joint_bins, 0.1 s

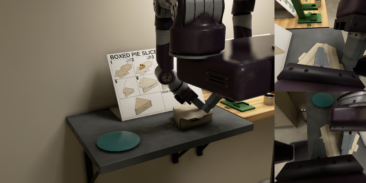R joints 11 46 61 83 101 45 -26, 334 -84 83, 15 68 -72, 99 -5 15, 0. L joints -22 73 21 75 94 45 5, 405 -117 69, -9 -72 -69, -96 24 -13, 0. Torso joints 920. Base. Camera -523 660 522, 84 -44 -31, -48 -88 -5

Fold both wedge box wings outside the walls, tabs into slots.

126 130 129 126 129 130 126 0 128 128 128 128 128 128 128 0 128 128 128 128
